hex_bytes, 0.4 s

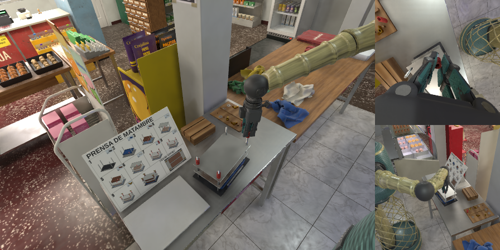R 218 656 630, 1 100 -1, 2 -1 -100, 13. Base. Camera 1722, -5 69 73, 100 8 0

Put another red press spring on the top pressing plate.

7FF7FC878800800800FFF800800800
